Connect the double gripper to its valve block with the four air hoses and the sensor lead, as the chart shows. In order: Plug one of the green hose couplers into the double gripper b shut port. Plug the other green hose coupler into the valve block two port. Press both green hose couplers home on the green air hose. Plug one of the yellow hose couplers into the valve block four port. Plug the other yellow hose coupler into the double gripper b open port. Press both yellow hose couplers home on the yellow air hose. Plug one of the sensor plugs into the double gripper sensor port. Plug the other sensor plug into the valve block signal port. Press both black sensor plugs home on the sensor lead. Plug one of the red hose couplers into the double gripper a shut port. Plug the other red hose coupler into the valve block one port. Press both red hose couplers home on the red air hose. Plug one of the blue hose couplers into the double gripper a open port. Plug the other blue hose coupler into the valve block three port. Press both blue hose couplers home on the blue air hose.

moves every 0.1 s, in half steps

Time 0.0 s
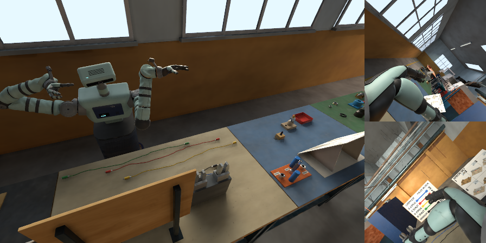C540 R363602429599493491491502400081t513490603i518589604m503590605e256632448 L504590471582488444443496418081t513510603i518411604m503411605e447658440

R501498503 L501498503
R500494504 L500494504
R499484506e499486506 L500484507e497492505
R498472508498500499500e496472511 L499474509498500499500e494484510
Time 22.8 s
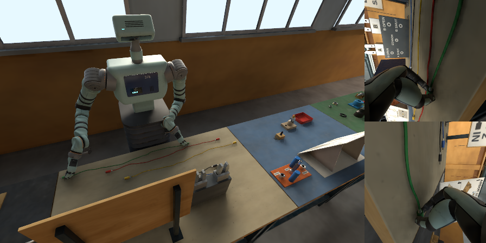C540 R346711379437574475538501407002t513528604i514549605m505537560e342660479 L515711448558577524461500592002t513470604i513450605m505463560e502674529

Rt502515495i502487495m500500497
Rt501511497i501489496 Lm500500497
Rt501506498i501494498m500500497
Rt501505499i501495499
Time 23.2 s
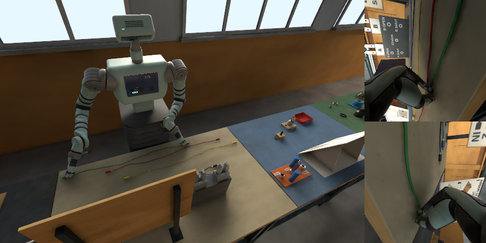C540 R346711379437574475538501407003t513528604i513549605m505537557e342660479 L515711448558577524461500592002t513470604i513450605m505463557e502674529

Rm500500497 Li503515494m500500498
hold
R503498499
Lm500500498
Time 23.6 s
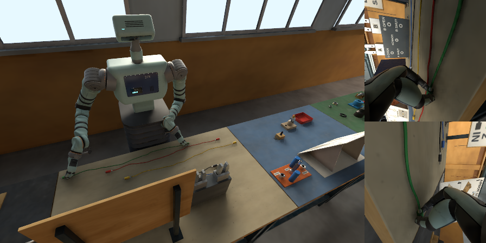C540 R346711379437574475538501407003t513527604i514550605m505537554e342661479 L515711448558577524461500592002t512470604i514450605m505463555e502674529

hold
hold
R510478502 L495482496
R523458501500498500500 L491462490e491504490
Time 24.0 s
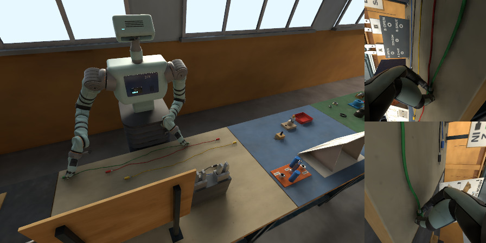C540 R347710380437574475538501407003t513527604i514550605m505537554e342660479 L514710448558577524461500592002t512470604i514450605m506463553e501674529

R549452496498488499500t501507498i501493498m500501499 L493448475500510500500e507506479
R575450490498476499500 L496442457500522500500t503484495m500499499
R587452484500470500500t501508498e483496467 L499440444500528500500
R589458478500470500500t501510497i501491497e486498455 L501442435500530500500
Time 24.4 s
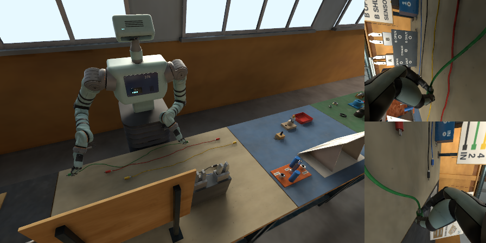C540 R362699378442574465551500414003t513527604i514549605m505538553e340660476 L513697438561578516475500597002t513470604i514450605m506462552e504676522

R590460474501470498500t501512496i501489496e493504448 L500444433500530500500
R589460472501470498500t502513496i502488496 L500444433499530502500
R589462474501470498500t502514495i503486495m500500499 L501442434497530501500
R589462474501470498500t502516495i503485494 L501440435498530499500
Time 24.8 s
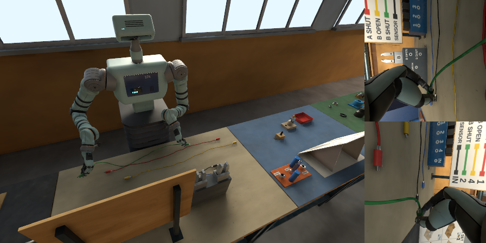C540 R379692372450574455567500426003t513528604i513549605m505538553e340662463 L512687425563578503495500600002t513470605i514450605m506462552e509677509

R588460476500472500500 L502440438498530499500
R587458477498472499500 L505442440497530501500e530494432
R590456481499470497500 L508448443499530502500e537490437
R590458485501470498500 L509456445500530500500
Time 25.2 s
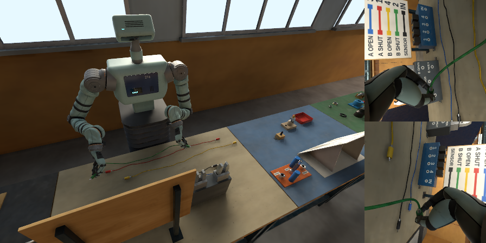C540 R402682366464574444583499445002t513529604i515549605m506538552e344664448 L513673408561578486521501598002t513470605i514450605m506462552e515676494

R592464492501470498500 L508466443497532501500
R593470495501470498500 L508474438497532501500
R594474491501468498500 L511480431497530501500
R596480488499468497500 L511486425499530502500t503484494
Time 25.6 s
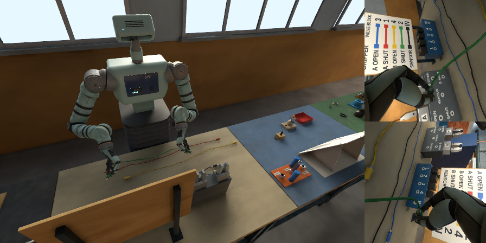C540 R421676364476574438593499463002t513529604i515549605m506538552e352665432 L514668396557578473541501591002t513470605i514450605m506462552e525671482

R595486480499468497500 L509486419499532502500
R593488473501470498500 L509488421497532501500
R591488473501470498500 L509496430497532501500
R593488473501470498500t503515494 L509510441497532501500
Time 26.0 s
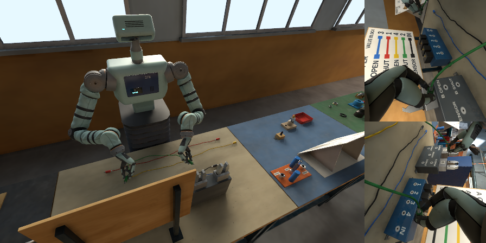C540 R445674357493574433599499488002t513529604i515549605m506538552e362662417 L516666375547578459564502577002t514470605i514450605m506462552e535662471

R593490473501470498500 L507530462497530501500
R590494474499468497500 L507548479497528501500
R578512478500468496500 L505560493498526499500
R561534482502468496500 L501566503500526500500
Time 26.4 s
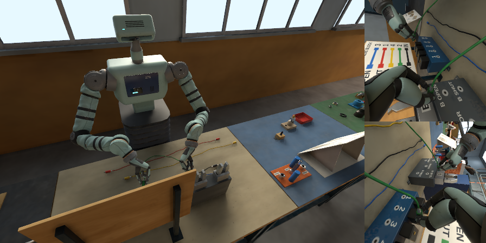C540 R465674351509574434599498512002t514529604i515549605m506538552e374657405 L517675368537577449579502561002t514470605i514450605m506462552e540659471

R533554488501470498500e515490485 L500568504499526502500
R509568495499474497500 L502566505499524502500
R498572499499476497500 L502564505500524500500
R496568500501480498500 L500558504498522499500
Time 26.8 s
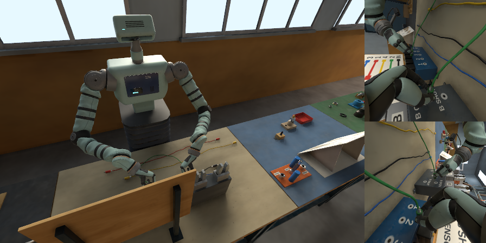C540 R470689350524574437595497532002t514529604i515549605m506538552e375655403 L517691368526577442589503545002t514470605i514450605m506462552e543658473

R496540500501488498500 L501534503498512499500
R497510501 L501510503500504500500
Rt503513496i501487495
Rt503508498i500492497
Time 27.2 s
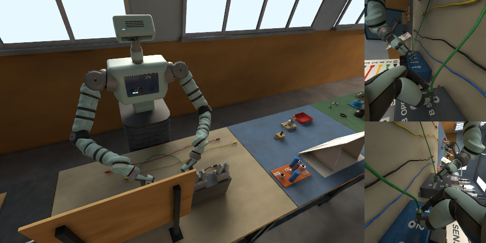C540 R470694350528574439593496537002t514529604i515549605m506538552e375654402 L517696368523577440592503540002t514470605i514450605m506462552e543658473

Rt502506499i499494498
Rt501507498m500500501
R497498503 L497496503
L494496504
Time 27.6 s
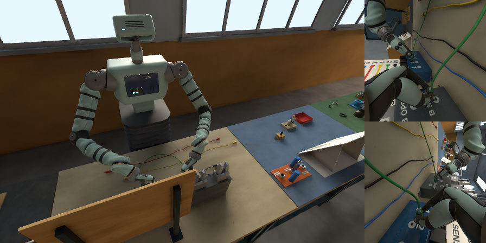C540 R470694350528574439593496537003t515528605i513549605m506538553e374654402 L517695369523577441592503540002t514470605i514450605m506462552e543658473

R498496504
hold
hold
hold
R501508498500494500500t499507498 L499508497500502500500
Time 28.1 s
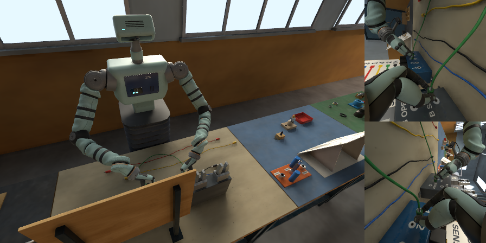C540 R470694350528574439593496537003t515528604i513550605m506538553e374654402 L517695369523577441592503540002t514470605i514450605m506462552e543658473

R500520494502488501500 L500520494e487506490
R499524491502486501500 L501524492500502500500
R499520491502486501500 L500522494
L501512498498502499500
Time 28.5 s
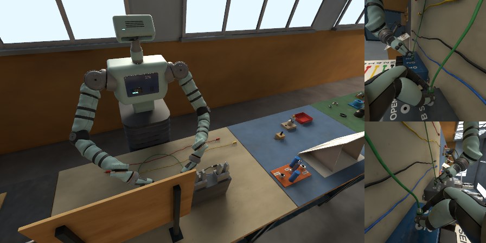C540 R470699348532575442589496545003t515528604i513550605m506538553e376652400 L517700367522577440592503538002t514470605i514450605m506462552e541659472

R499500502
L498496504
hold
R499496502
